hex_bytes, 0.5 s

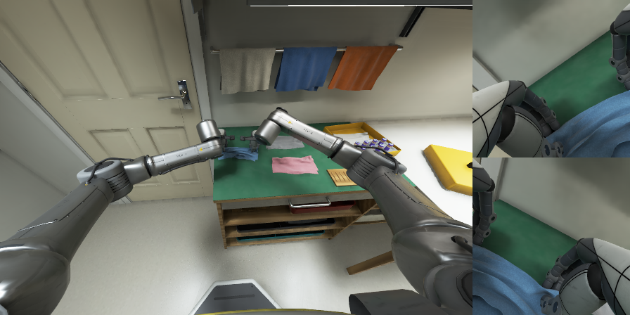R 83 548 596, -10 99 8, 6 -7 100, 9, tips 17 41 131, 24 63 134, 6 69 134, -11 67 131. L -64 548 606, 11 99 7, -3 7 -100, 16, tips 16 -36 133, 25 -69 135, 7 -69 135, -11 -67 132. Base. Head -4 45. Camera 565, 0 72 70, 100 0 0

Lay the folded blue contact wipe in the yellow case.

7FE7B780A7D27F77FAFFF81A88F7C37FB79B7D78017AC7F28007C98017FB84A8068307FD805FFF8296D47867EA8C47BE7F987C7DC80082D800800800800800800
